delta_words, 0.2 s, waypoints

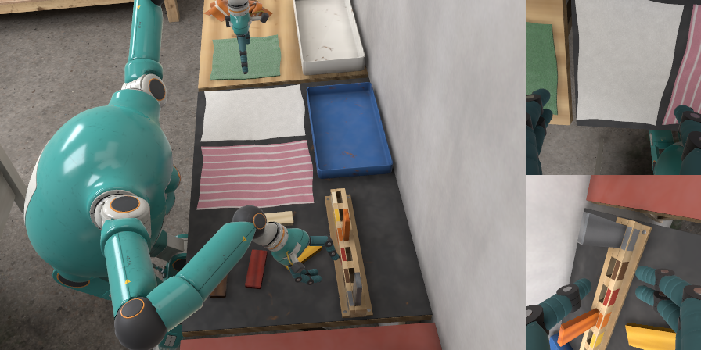R 56 1082 695, 66 75 1, -70 62 -36, 47, tips 0 -32 145, 12 31 146, -12 31 146. L -134 985 1399, 0 100 0, 5 0 -100, 126, tips 0 75 145, 12 -74 147, -12 -74 147. Base. Camera 1201, -6 74 67, 100 8 0

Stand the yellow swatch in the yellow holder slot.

R left 10 up 1 away 12 tipaway 9 cw 13 tipleft 10 open 1t500501500i500500500m500500500 L right 0
